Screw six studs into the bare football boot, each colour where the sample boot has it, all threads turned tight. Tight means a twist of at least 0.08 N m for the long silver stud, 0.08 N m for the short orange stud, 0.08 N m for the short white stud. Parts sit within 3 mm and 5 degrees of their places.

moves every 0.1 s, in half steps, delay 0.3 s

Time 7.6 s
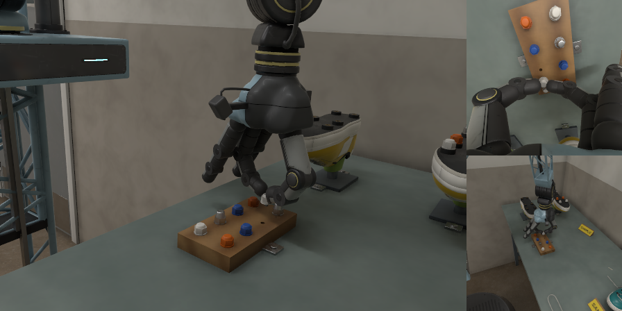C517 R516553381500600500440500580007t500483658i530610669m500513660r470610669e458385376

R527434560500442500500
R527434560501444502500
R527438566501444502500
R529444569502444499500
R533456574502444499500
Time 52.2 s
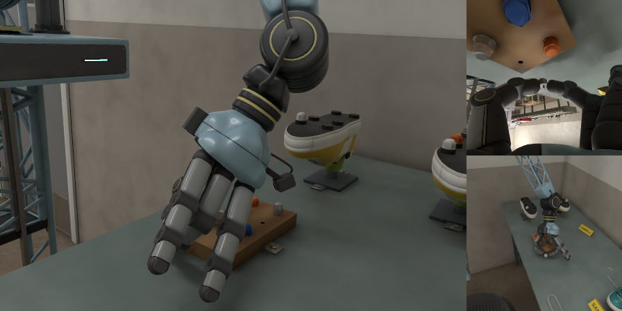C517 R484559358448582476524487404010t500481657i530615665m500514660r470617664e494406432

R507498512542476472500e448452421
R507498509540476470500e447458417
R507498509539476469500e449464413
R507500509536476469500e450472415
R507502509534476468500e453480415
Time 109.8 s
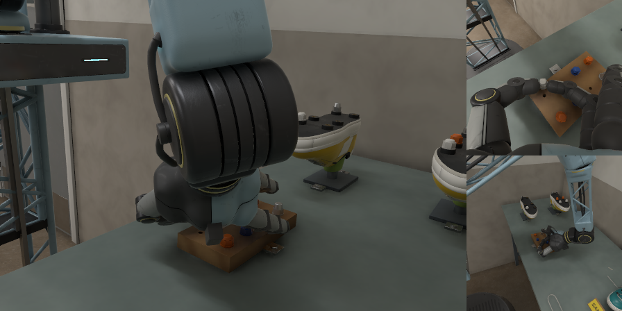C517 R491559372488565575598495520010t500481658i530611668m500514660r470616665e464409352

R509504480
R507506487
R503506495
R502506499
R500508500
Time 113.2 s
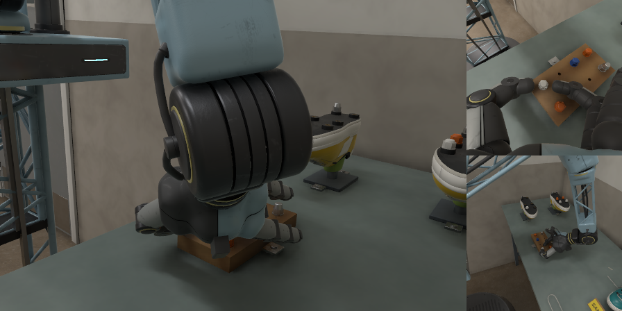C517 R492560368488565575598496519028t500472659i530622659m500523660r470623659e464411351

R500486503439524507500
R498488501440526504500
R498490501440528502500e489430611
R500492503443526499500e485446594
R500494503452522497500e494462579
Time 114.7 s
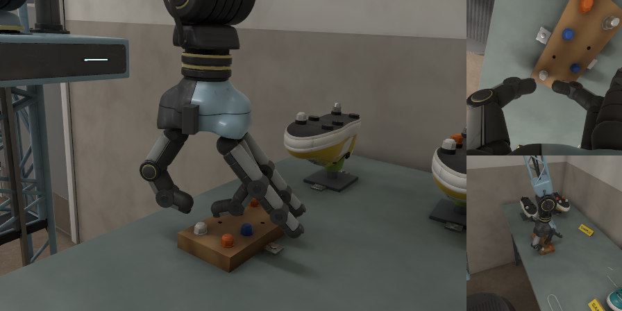C517 R493556368500600500597500477024t500475658i530622659m500523660r470623659e462379397

R498530501t500501500i500501499m500499500r500502498
R500524500m500499500
Rt500503499i500496503m500494498r500501499
R500504500t500501500i500501500m500500501r500503497
Rt500502500i500501499m500498500
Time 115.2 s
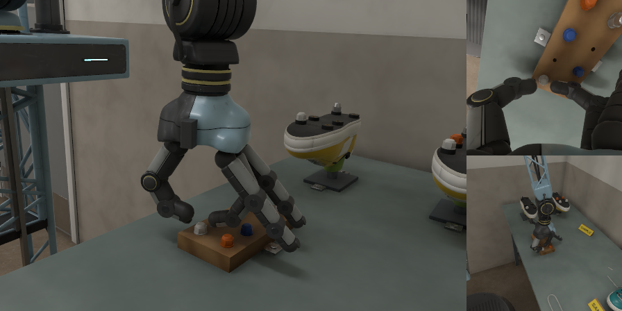C517 R493561368500600500596500473020t500476657i530624657m500519659r470622660e466382395

Rm500503501r500505496
Rm500499500r500504496
Rt500504500m500496500
Rt500505500
Rt500505500m500495500
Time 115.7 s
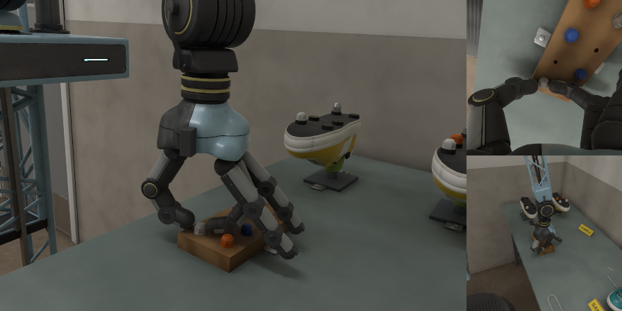C517 R493563368500600500596500473017t500478658i530624657m500518660r470621660e467383394

Rt500504500m500499500
Rt500500499m500499499r500500501
Rt500501498i500496504m500496497r500495504
Ri500493506m500495497r500493506
Rt500502499m500495498r500493506
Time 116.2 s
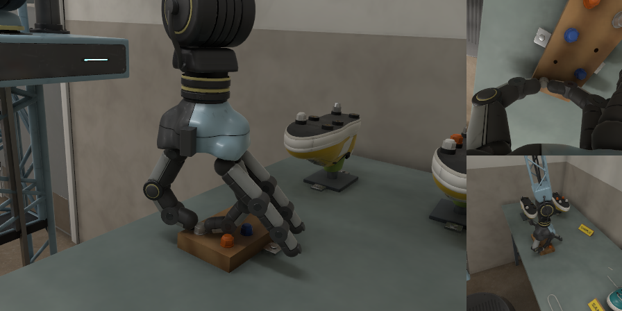C517 R493562368500600500596500473010t500482658i530624657m500515660r470625657e466383394

Ri500492506r500492506
Ri500492506r500492506
Ri500492506r500492506
R498500501i500492505r500492505
R498492501i500494504r500492505
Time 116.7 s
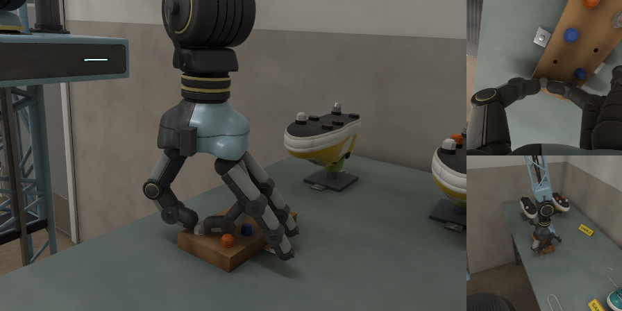C517 R493562368500600500596500473008t500482657i530616664m500514659r470615664e466383394

R500482500500498500500r500494504
R502464503500484500500t500503499i500496502m500496499r500494503
R508446507500464500500i500498501
R518434516499434498500i500498501
R528430526500406500500i500497501m500495498r500499501
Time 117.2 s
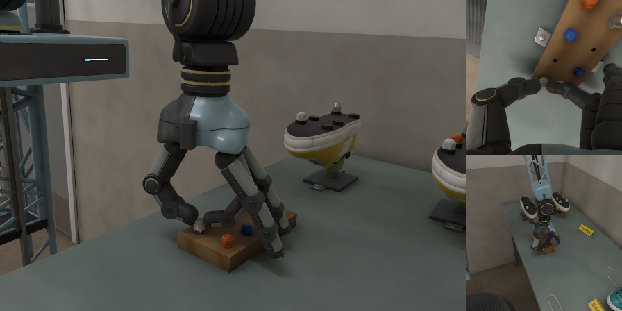C517 R493560368500600500597500475008t500482657i530606671m500513659r470605672e465382395

R539434533500392500500
R545438538500390500500
R548440541500390500500
R548442541500390500500
R548444541500392500500
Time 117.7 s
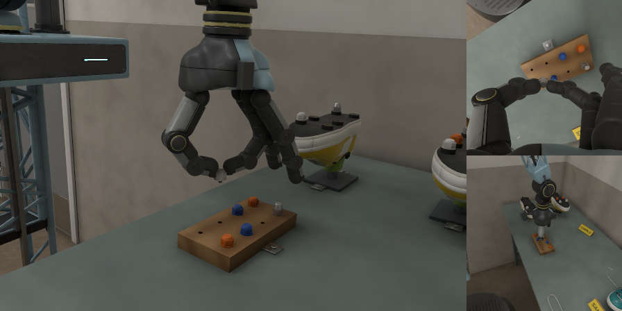C517 R501541376500600500582500558008t500482658i530601673m500513660r470601674e450371400

R550448544500392500500
R554454549500392500500
R558464551500390500500
R562478553502390499500
R564490554502392499500e527520479
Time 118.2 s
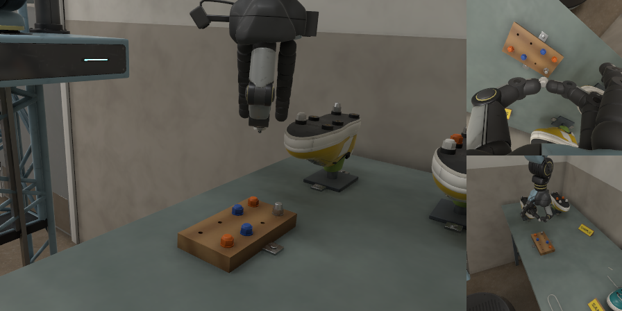C517 R513527386500600500503500600008t500482658i530601673m500513660r470600674e443367400

R563498557502392499500
R564500559500390500500
R565500556500390500500
R562500556502394499500
R550502547502410499500e535542447
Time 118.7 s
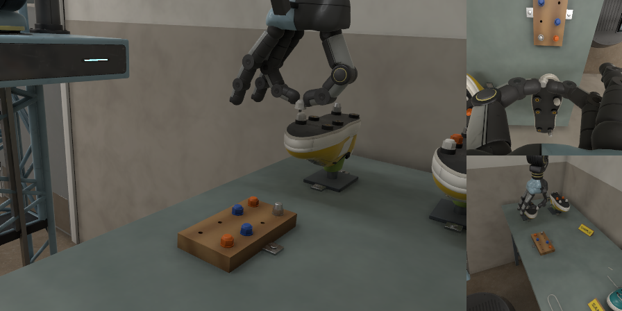C517 R529523401500600500416500555008t500482658i530601673m500513660r470600674e448371395

R536502533500430497500e524548430
R520508515500460497500e514538440
R507512505e510524464
R500510503e505514478
R499506498e502510483
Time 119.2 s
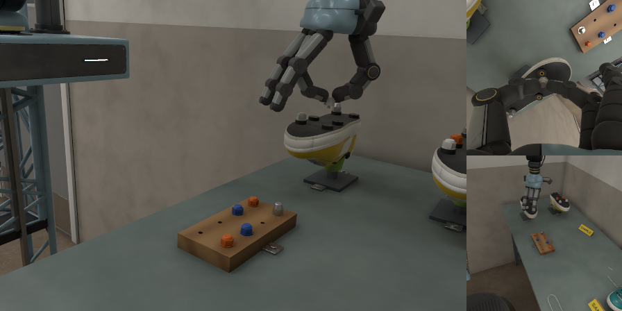C517 R543524412500600499403499476008t500482658i530601673m500513660r470600674e458382382

hold
hold
hold
R500514497e506516482
R502526493e512530467
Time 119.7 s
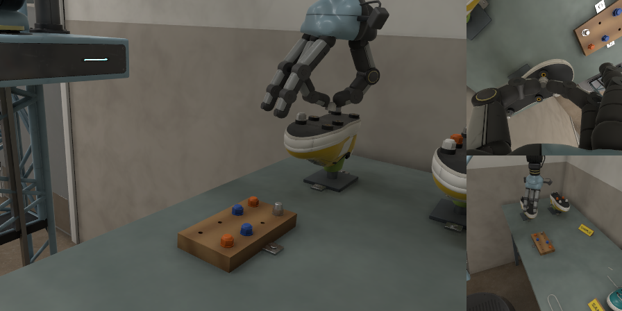C517 R543526412500600500403500474008t500482658i530601673m500513660r470600674e459386375

R502526496
R500516503
R498510507
R498508504
R498506501
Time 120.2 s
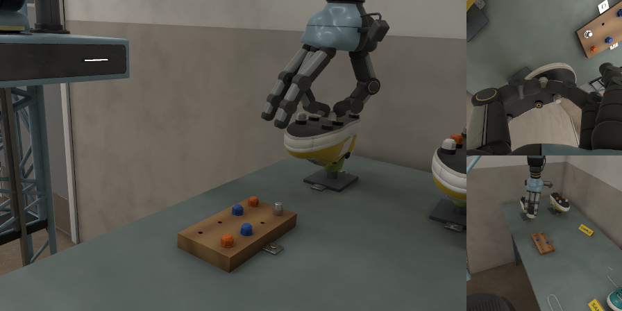C517 R544530412500600500403500474008t500482658i530601673m500513660r470600674e461390371

R498506501
R500506500
hold
hold
R501504502501534502500t500504498i500498501m500493497r500499500
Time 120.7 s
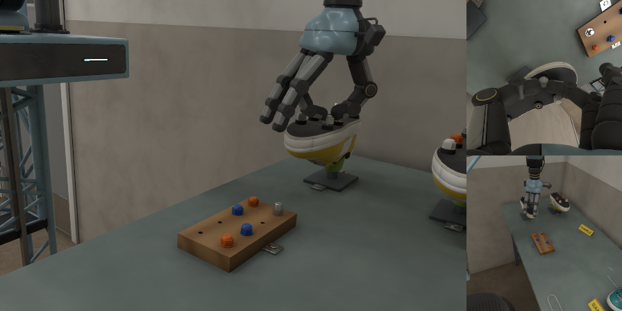C517 R543531412500600500403500474008t500483658i530601673m500514660r470600674e462391372

R501504502501568502500i500496502r500498501
R500504503500586500500i500495502r500497501
R500504503500594500500i500496502r500496501
R501504502500600500500
R501504502500602500500
R501504502500602500500
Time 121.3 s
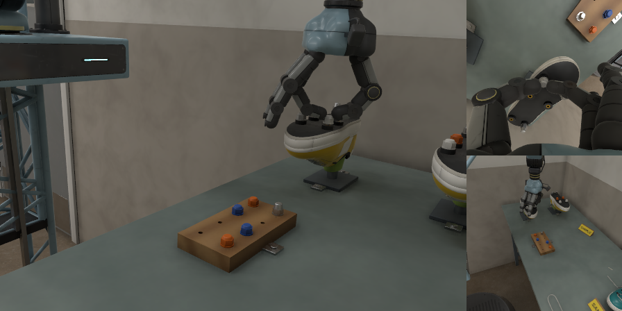C517 R543531413500600500401500514008t500483657i530598675m500513659r470599675e462388377

R501504502501602502500
R501502502501602502500
R501502502501602502500
R501502502500602500500
R500502500498602501500
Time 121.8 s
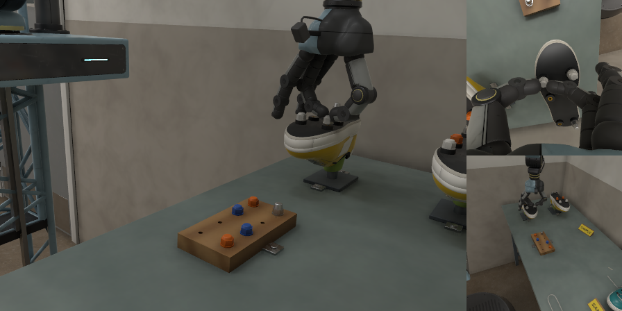C517 R543531413500600500452500588008t500483657i530595676m500514659r470595676e463382390

R500502500498602501500
R500502500500602500500
R500502500500602500500
R500502500501602502500
R500502500500602500500
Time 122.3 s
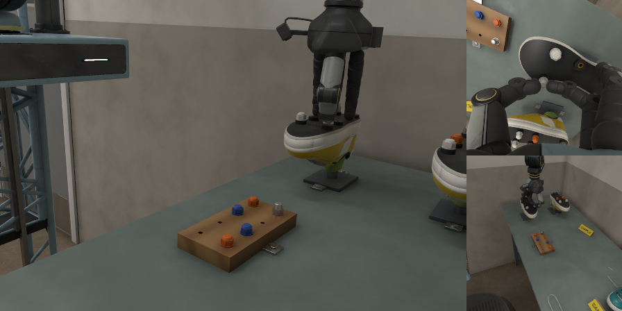C517 R544531413500600500543500590008t500482658i530595676m500513659r470595675e464379403

R499502498500602500500
R499502498500602500500
R499502498500602500500
R499502498500602500500
R497502500500602500500
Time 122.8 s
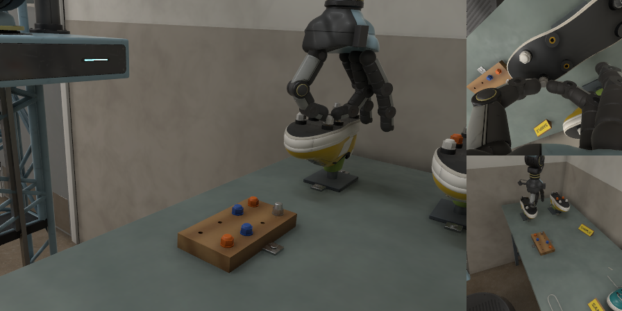C517 R544531413500600500598500518008t500482658i530595676m500513660r470595675e465377415

R497502500501602502500
R497502500501600502500
R497502500500600500500
R497502500498602501500
R498502501498602501500
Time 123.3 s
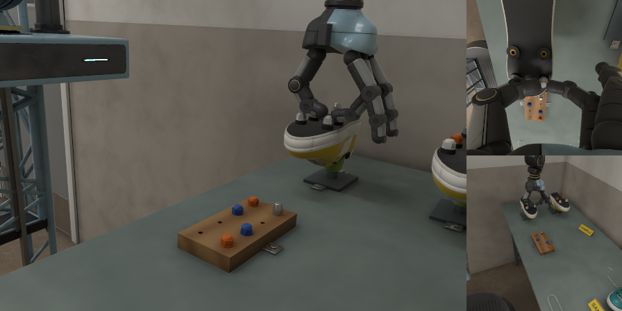C517 R544531412500600500572500431008t500483658i530595676m500513660r470595675e466377426

R498502501500602500500
R498502501500602500500
R498502501500600500500
R498502501500600500500
R498502501500602500500
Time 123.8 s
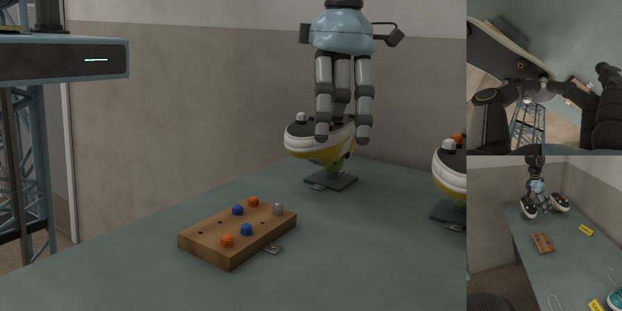C517 R543531412500600500486500401008t500483658i530595676m500513660r470595675e467378437

R498502501501602502500
R500502503501600502500
R500502503500600500500
R500502503498598501500
R500502503500582500500
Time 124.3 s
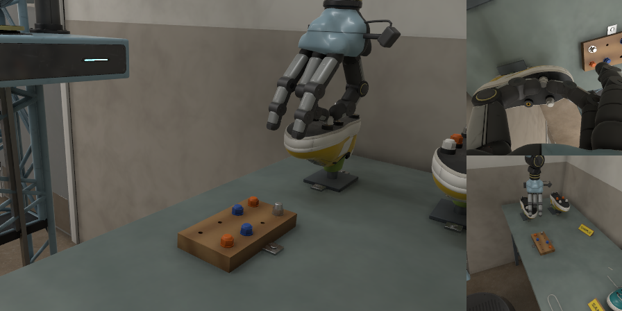C517 R543531412500600500412500453007t500482658i530595676m500513660r470595675e469381449

R501500502500544500500
hold
hold
R500500500i500499500m500495498r500499501
R500498500500496500500t500502499m500498499r500500501e499502506
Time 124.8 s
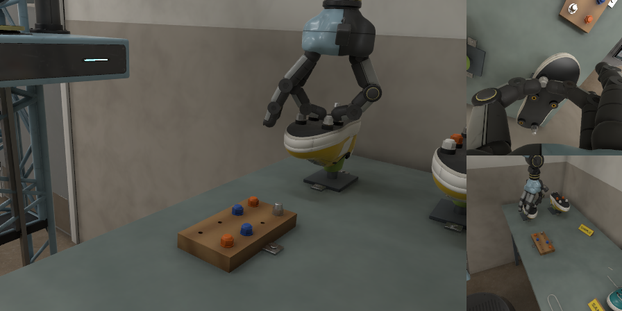C517 R543531413500600500404500526007t500482658i530595676m500513660r470595675e470386460

R500496500500486500500t500499500i500501500m500501500r500500499
R500494500500470500500i500501500r500500499
R499494498500442500500t500498500m500501500
R499496498500414500500m500501500r500501500
R500498500500402500500t500497500i500503498m500503500r500504499
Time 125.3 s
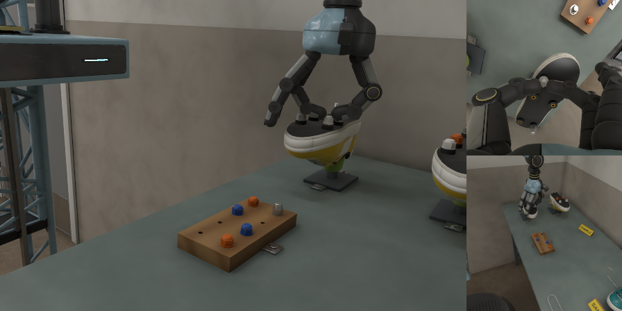C517 R543531413500600500402500519008t500482658i530596676m500514660r470594676e470386461

R500500500500400500500t500498500i500516491m500503500r500516492
R502498499500400500500t500499500i500517491m500503500r500520489
R500498497500402500500i500516490r500519488
R499498498500402500500i500514489r500514490
R500500500502400499500i500511491r500509493
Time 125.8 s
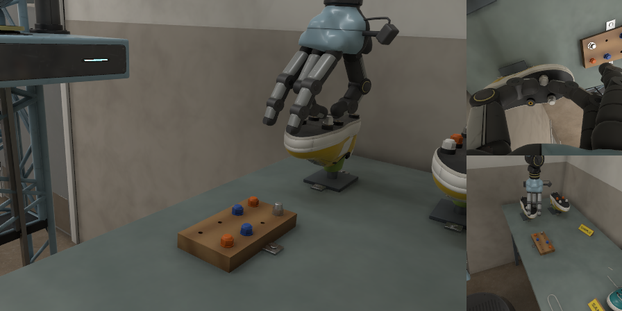C517 R543530413500600500425500434014t500480658i530608669m500517660r470609669e468381447

R502500499502400499500i500509493r500506495
R502500499500402500500
R500498500500402500500
R501500502500402500500
R500500500502402499500
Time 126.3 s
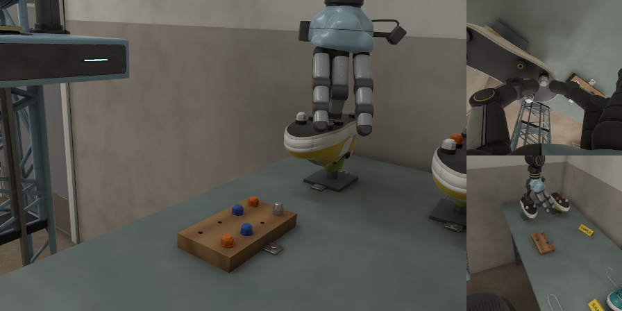C517 R543530412500600500507500400015t500479658i530624657m500518660r470624658e466378435

R500500500502400499500
R500498500500400500500
R500500500500402500500
R501500502500402500500
R500500500500402500500
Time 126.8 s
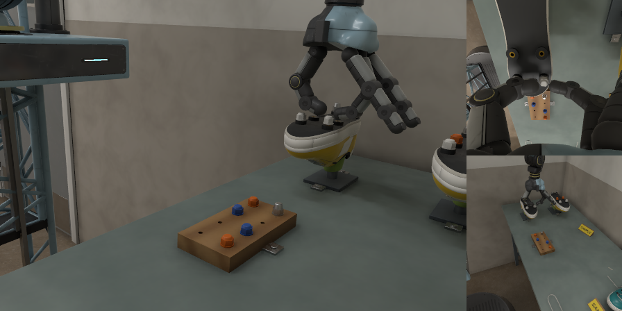C517 R544530412500600500579500439015t500479658i530625657m500518660r470624657e465377426

R498500501500400500500
R498500501502400499500
R500500500502402499500
R499500498500402500500
R498500501500402500500
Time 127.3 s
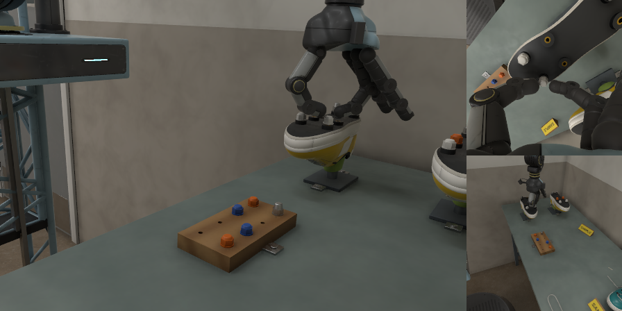C517 R544530413500600500593500536015t500479658i530625657m500518660r470624657e464377412

R498500501500402500500
R499500498500402500500e497506464
R499500498500400500500
R498500501500400500500
R499502498500402500500
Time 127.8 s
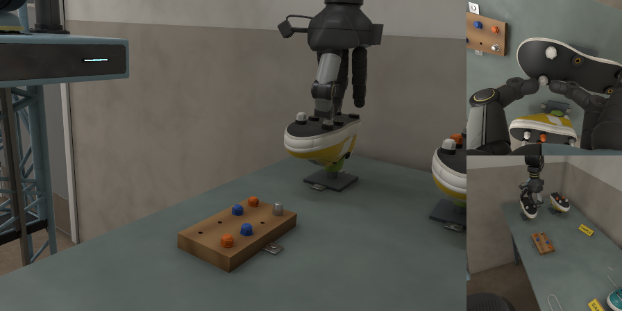C517 R543530413500600500537500593015t500479658i530625657m500518660r470624657e463378403

R499504498502402499500
R500504500502402499500
R499504498500402500500
R499504498499400498500
R499504498499400498500
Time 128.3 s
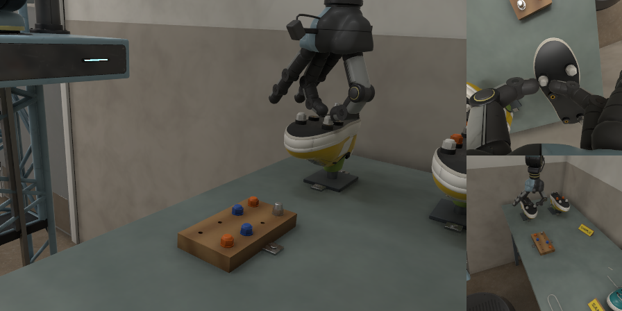C517 R543531413500600500447500585015t500479658i530625657m500518660r470624657e463381392

R499502498500420500500
R500502500500460500500
R501500502500490500500
R500500503
hold
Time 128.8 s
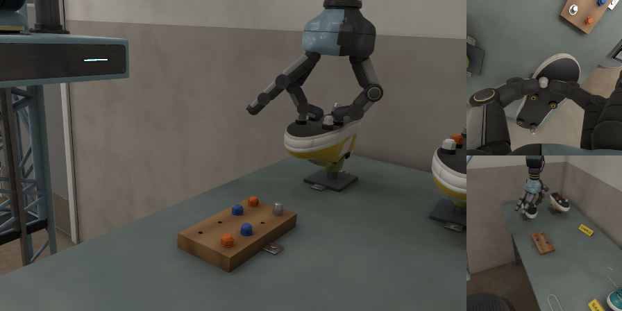C517 R543532412500600500402500519015t500479658i530625657m500518660r470624657e462387379

hold
Rt500501500m500499500
R500498500500504500500t500505500m500495500
R500498500500514500500
R500500500500528500500t500505500m500495500
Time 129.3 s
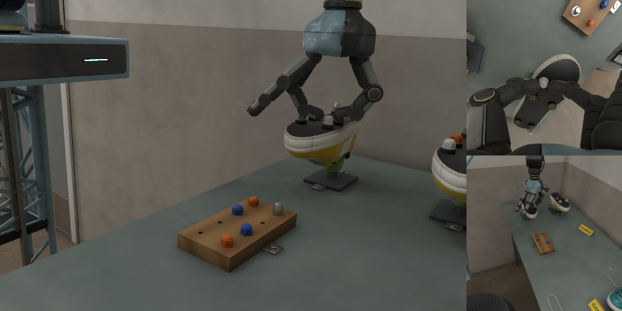C517 R543532413500600500402500518015t500480658i530625657m500518660r470624657e463387378

R498500501500558500500t500499500m500498500
R498502501500584500500t500500499i500499501m500497498
R498502501500598500500t500502498i500495504m500495497r500497503
R500500500501600502500i500493506r500494505
R500500500501598502500t500504498i500493506r500493506
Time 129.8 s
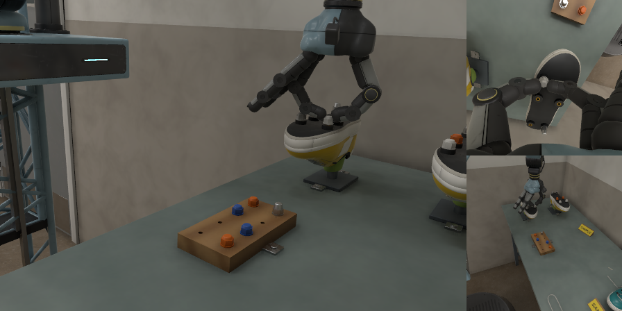C517 R543532413500600500412500548008t500482658i530625657m500514660r470624657e463386382

R500500500500598500500i500492506m500495498r500492506
R500500500500598500500t500505498i500492506r500492506
R500500500500598500500i500492506m500494498r500492506
R500502500500598500500i500492505r500492505
R500502500500600500500i500493505m500494497r500492505
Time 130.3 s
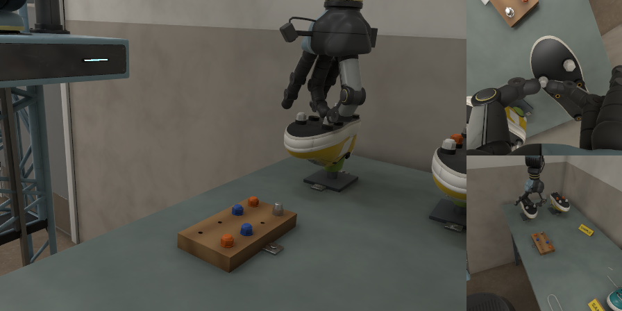C517 R544532413500600500486500599008t500482658i530615665m500513660r470616665e463381395

R500502500501600502500
R500502500501600502500i500496502r500494504
R500502500500600500500i500501499r500494503
R498500501498602501500
R498502501500602500500i500498501r500499500
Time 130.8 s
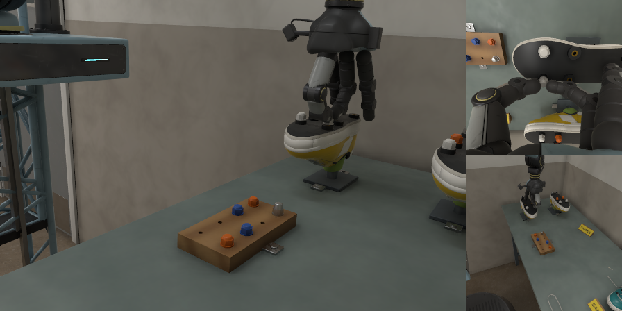C517 R544532413500600501571500571008t500482658i530606672m500513660r470605672e464378406

R498502501500602500500r500497501
R500502500500604500500
R500502500501604502500i500497502r500496502
R500502500501602502500
R498502501498602501500
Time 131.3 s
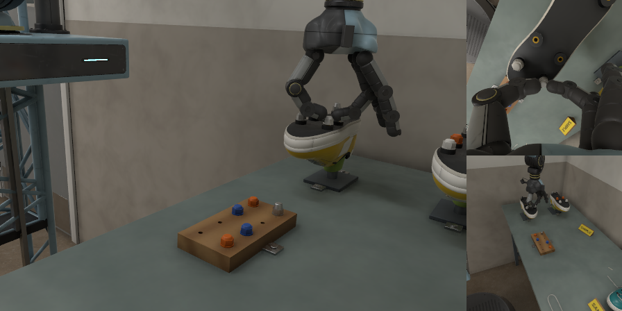C517 R544532412500600500599500483008t500483658i530603673m500514660r470599675e465377418

R498502501498602501500i500500499r500498500
R498502501500600500500
R498502501500598500500
R498502501500598500500i500496502
R498502501501598502500i500494503
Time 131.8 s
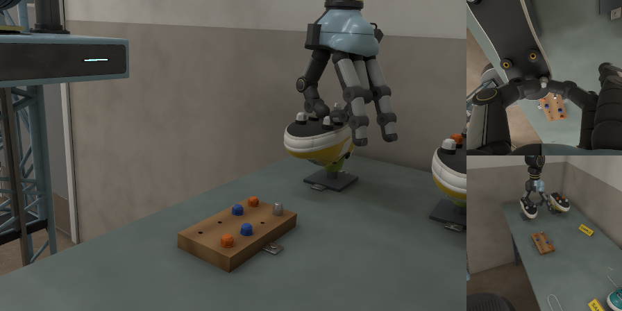C517 R544531412500600500542500409008t500483658i530600674m500514660r470595676e467378429

R498502501501600502500e507512553
R498502501498600501500
R498502501498598501500
R498502501500598500500
R498502501500598500500
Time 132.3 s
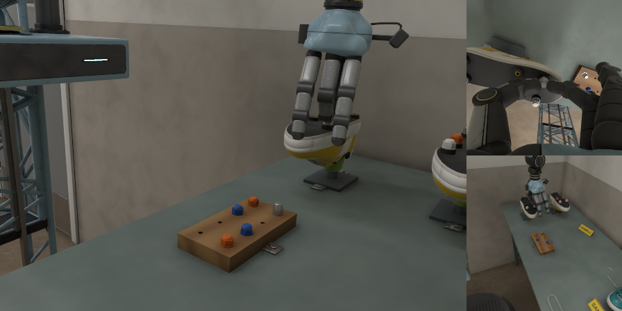C517 R543531412500600501453501412008t500483658i530596676m500514660r470594676e468379441

R498502501500598503500
R498502501501598502500
R498502501500598500500
R498502501498594501500
R498502501498562501500
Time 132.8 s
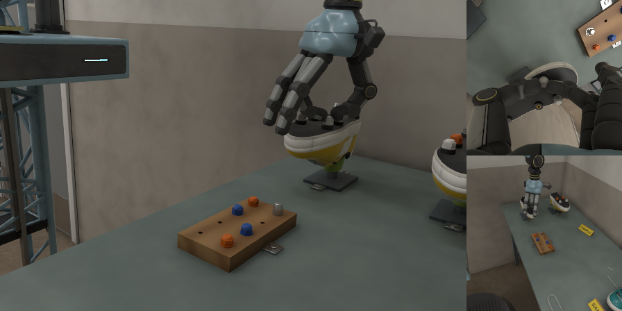C517 R543531413500600500401500484008t500483658i530595676m500514660r470594676e469383454

R498502501500524500500
hold
hold
R500500500t500502499m500497499
R500498500500494500500t500501500m500499500
